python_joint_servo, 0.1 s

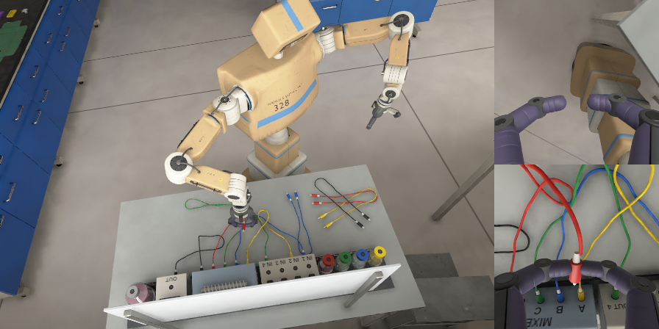R joints 90 79 -109 120 -72 -18 83, 284 -466 108, 10 -10 -99, 68 73 0, 6, tips 0 -12 129, 0 10 129. L joints 113 39 -126 111 -65 16 -98, 338 296 171, -13 -4 -99, 24 -97 0, 21, tips 0 19 130, 0 -19 131. Torso joints 568. Base. Camera 735 -707 1312, -46 32 -83, 66 74 -9
right.servo_j([1.577, 1.377, -1.903, 2.093, -1.259, -0.306, 1.440])
right.gripper.move(0.006)
right.move_thumb(0.000, -0.012, 0.129)
right.move_index(0.000, 0.010, 0.129)
left.servo_j([1.972, 0.688, -2.205, 1.940, -1.131, 0.280, -1.714])
left.gripper.move(0.021)
left.move_thumb(0.000, 0.019, 0.130)
left.move_index(0.000, -0.019, 0.131)
torso.move(0.568)
base.move(0.000, 0.000, 0.000)

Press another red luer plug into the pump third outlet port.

right.servo_j([1.576, 1.382, -1.904, 2.094, -1.256, -0.307, 1.437])
right.gripper.move(0.000)
right.move_thumb(0.000, 0.006, 0.117)
right.move_index(0.000, -0.019, 0.106)
left.servo_j([1.973, 0.686, -2.204, 1.942, -1.133, 0.279, -1.710])
left.gripper.move(0.022)
left.move_thumb(0.000, 0.020, 0.130)
base.move(0.004, 0.031, 0.087)
